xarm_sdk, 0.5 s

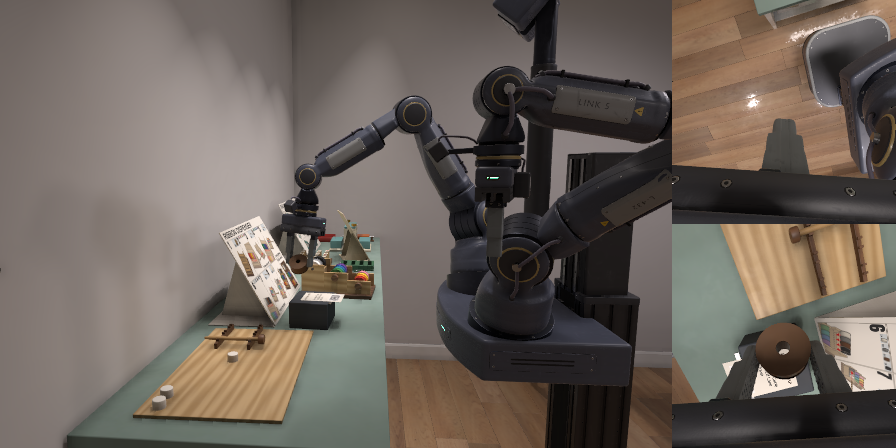R 532 -114 195, 11 9 -99, 97 -21 9, 49. L 152 364 322, 0 0 -100, -34 -94 0, 0. Base. Camera 325 1040 444, 9 -99 -13, -100 -9 0
right.set_servo_cartesian([532.3, -113.9, 195.0, 175.0, -6.4, 78.3])
right.set_gripper_position(377)
left.set_servo_cartesian([151.8, 363.7, 322.3, 179.9, 0.1, -20.1])
left.set_gripper_position(0)
base.move(0.0, 0.0, 0.0)

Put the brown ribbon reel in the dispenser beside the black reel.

right.set_servo_cartesian([536.7, -274.3, 198.8, 172.0, 14.1, 78.0])
right.set_gripper_position(300)
left.set_servo_cartesian([151.9, 363.5, 322.3, 179.9, 0.1, -20.1])
left.set_gripper_position(3)
